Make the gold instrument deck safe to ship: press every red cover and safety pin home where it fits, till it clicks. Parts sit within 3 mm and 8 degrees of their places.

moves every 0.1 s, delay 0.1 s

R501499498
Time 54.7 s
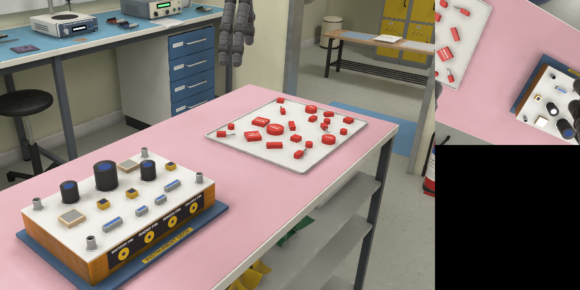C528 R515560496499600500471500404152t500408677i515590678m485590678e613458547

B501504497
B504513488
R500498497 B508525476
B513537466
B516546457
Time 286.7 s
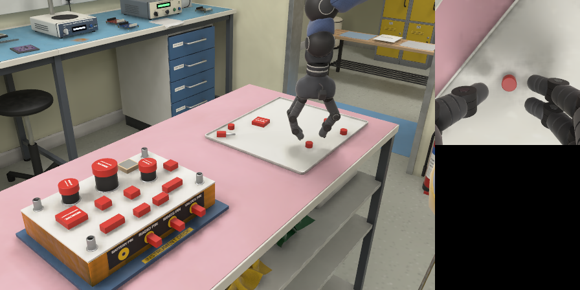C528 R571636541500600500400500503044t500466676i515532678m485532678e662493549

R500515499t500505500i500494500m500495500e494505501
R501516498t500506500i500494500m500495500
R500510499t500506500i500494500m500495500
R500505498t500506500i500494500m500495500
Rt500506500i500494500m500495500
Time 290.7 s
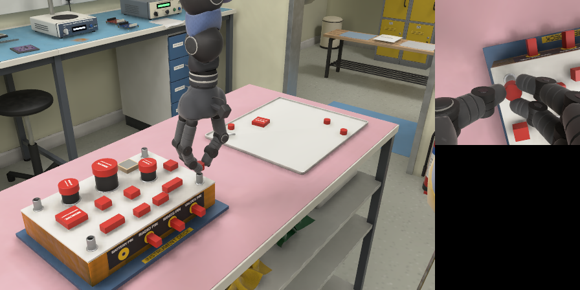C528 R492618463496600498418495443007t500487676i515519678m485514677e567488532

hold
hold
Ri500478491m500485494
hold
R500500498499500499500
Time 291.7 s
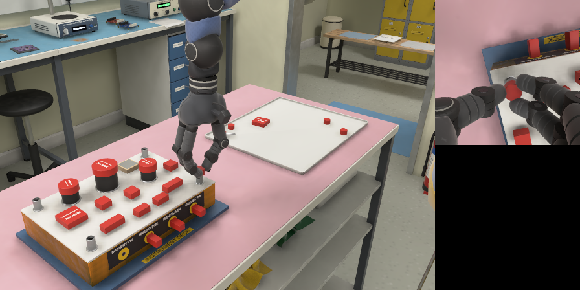C528 R492620464496600497418495443007t500487676i515519678m485514677e567490532

R500507498
R500506498
R501505498
R501505498
hold
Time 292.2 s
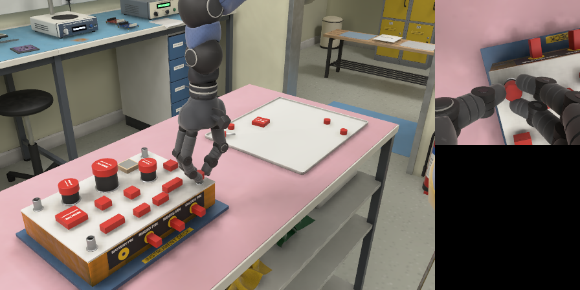C528 R492623464496600497418495443007t500487676i515519678m485514677e567492532

hold
R501499498
R501495498e500496500
hold
R501496497
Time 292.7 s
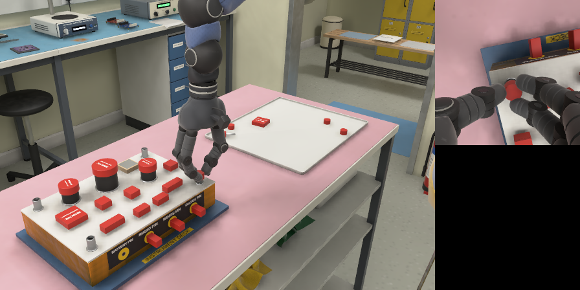C528 R492622464496600497418495443007t500487676i515519678m485514677e567491532

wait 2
Rt500517492i500483493m500488495
R501497497t500506497i500494498m500496498
R501498498t500499500i500501500m500501500
Rt500498500i500502500m500502500
Rt500497500i500503500m500503500
R501496498t500496500i500504500m500504500
R500490498t500492500i500505499m500507500
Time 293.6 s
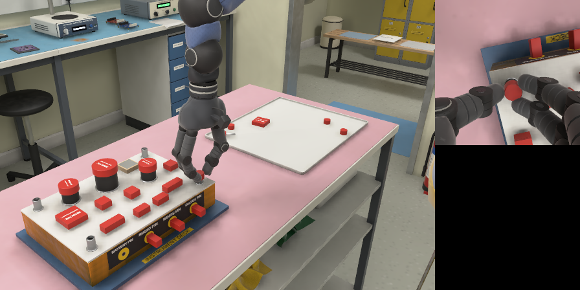C528 R492622464496600497418495443013t500484676i515523679m485517678e567490532

R500482499500497500500i500504499m500507500
R501479507500489500500i500501499
R502481515500480500500i500497500m500501500
R503485522500472499500i500496500m500499500e512481506
R503489527500466499500e510480504
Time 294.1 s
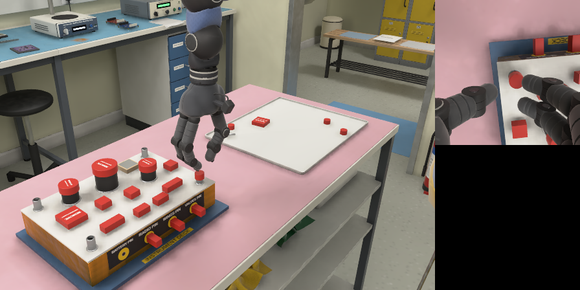C528 R493615467496600496428495431026t500477676i515526678m485524678e570485534

R503492529500463499500e513483506
R503495530500462500500e511485504
R503497529501462500500e510486504
R504497529501462500500e507487502
R504498530501462500500e507487502
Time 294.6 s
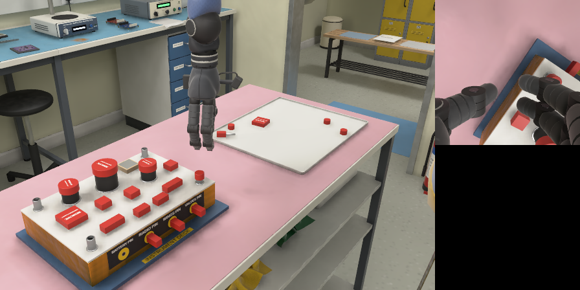C528 R494612483500600495487495401024t500476676i515523678m485523678e576475536

R504500530501462500500e505489501
R503500529500462501500e504489500
R503501529500462501500
R504502529501462501500
R504502529501462501500
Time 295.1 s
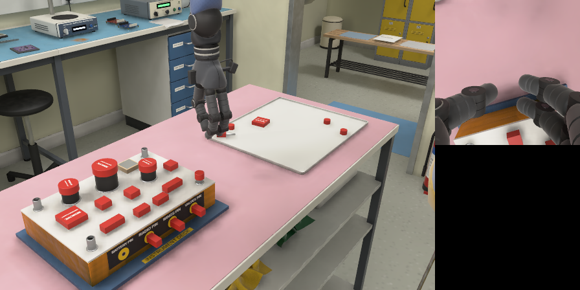C528 R497612502502600497561496421024t500476676i515523678m485523678e580467537

R504502529501462500500e500490498
R504503530501462501500e501488498
R504503529500462501500
R504504529500462501500
R504504529500462501500
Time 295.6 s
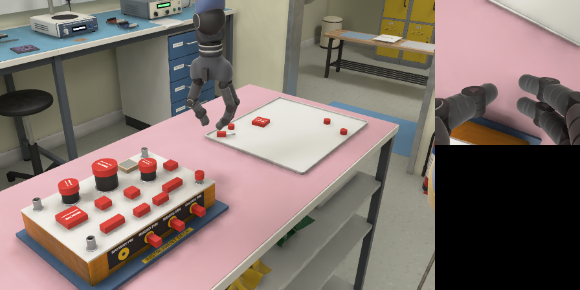C528 R499615517502600499596498473024t500476676i515523678m485523678e581462536

R504506530500462501500
R504506529500462501500e506506504
R504506528500463501500e505508504
R504507528500464501500e506511505
R503508528500464501500e505513505
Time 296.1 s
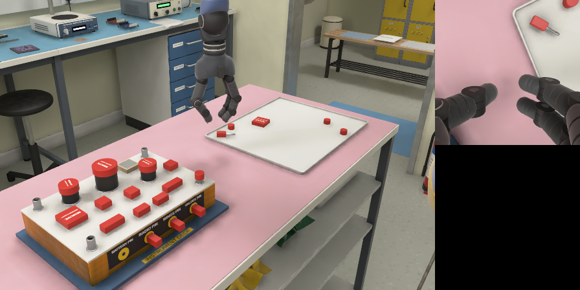C528 R501619535501600500588499548024t500476676i515523678m485523678e584462537

R505510528500463501500e501512503
R504510528500463501500e503515504
R503511527500464501500e507524507
R504514527500465501500e510532509
R504517525500468501500e509534508
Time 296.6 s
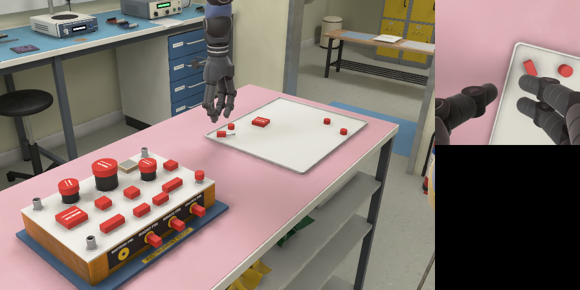C528 R502625551500600500537500593024t500476676i515523678m485523678e588471541

R503519521500473501500e504532505
R502518512500483500500e497523501
R501515504501492500500
R500509499
hold
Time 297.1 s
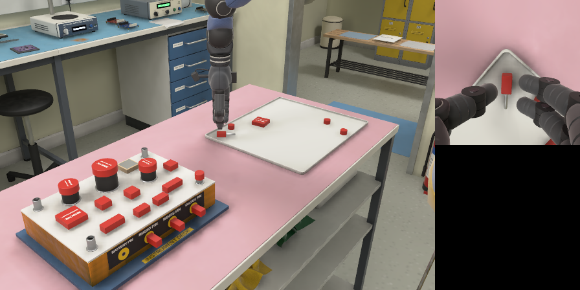C528 R503635559500600499503501600024t500476676i515523678m485523678e588480542

R501499499
hold
R500499499500500500500
hold
R500500498
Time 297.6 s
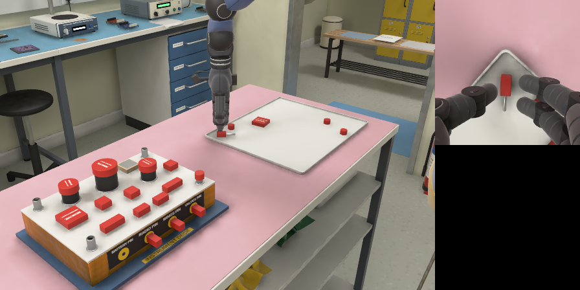C528 R504636559500600499504501600024t500476676i515523678m485523678e588480542

R502505498500499500500
R503510498
R502514498
R501514498501500500500
R500508498
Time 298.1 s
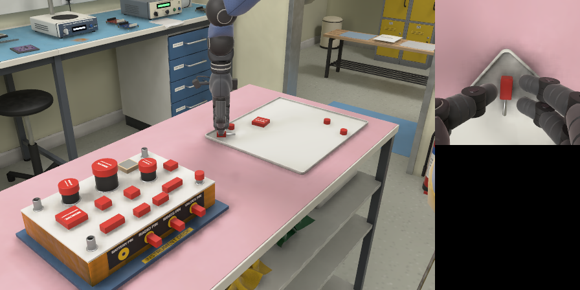C528 R504641559500600499503501600024t500476676i515523678m485523678e587485541

R500502498
hold
hold
hold
hold
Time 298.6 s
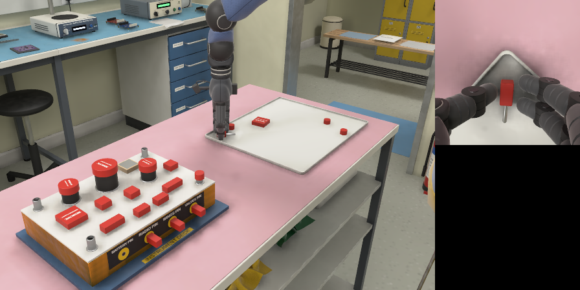C528 R504643559500600500503500600024t500476676i515523678m485523678e586485541

R501499499
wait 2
R501499499t500504500i500496500m500496500
hold
Rt500505500i500496500m500496500
Rt500505500i500495500m500495500
Rt500505500i500495500
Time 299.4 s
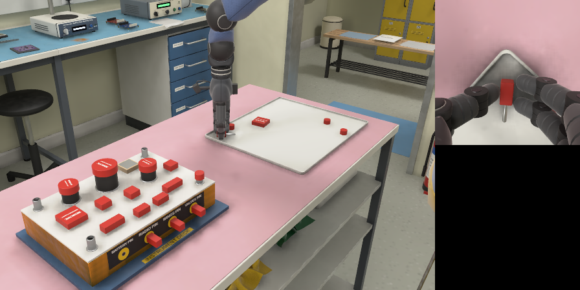C528 R504643559500600500503500600016t500480677i515518678m485518678e587485541

R500500499t500505500i500495500m500495500
Rt500503499i500499500m500499500
Rt500512495i500493497m500493497
Rt500520491i500486494m500486494
Rt500524488i500482492m500482492
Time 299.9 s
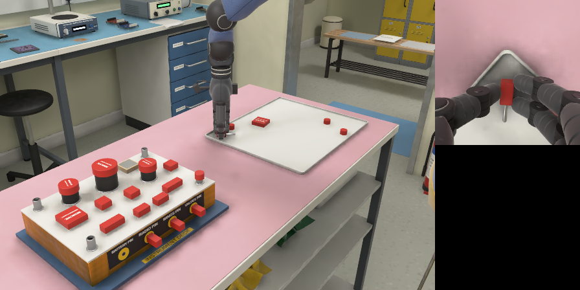C528 R504643559500600500503500600011t500482677i515516678m485516678e586485541

hold
Rt500523489
hold
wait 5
R501492498
R500484496500502500500
